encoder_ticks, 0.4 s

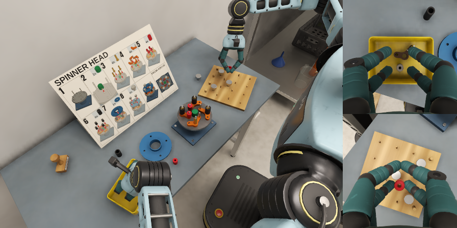R joints 89 75 -96 111 116 -80 5, 380 -242 117, -23 43 -88, 89 46 -1, 0, tips 19 -5 131, 19 8 131, -19 14 131, -19 -16 131. L joints 106 93 -120 136 -126 63 -32, 428 335 95, 49 5 -87, 11 -99 0, 24, tips 18 20 131, 19 -20 131, -19 -20 131, -19 20 131. Torso joints 663. Base. Camera 184 406 739, 36 -44 -82, -82 -57 -5
3063,2897,952,3312,3370,1136,2104,0,19,-5,131,19,8,131,-19,14,131,-19,-16,131,3249,3107,688,3594,617,2767,1686,24,18,20,131,19,-20,131,-19,-20,131,-19,20,131,663,0,0,2048

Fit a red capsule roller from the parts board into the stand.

3134,2807,971,3536,3147,1364,2962,0,19,-2,130,19,4,129,-19,9,129,-19,-11,129,3248,3107,687,3593,616,2765,1686,24,18,20,131,19,-20,131,-19,-21,131,-19,20,131,664,0,0,2048
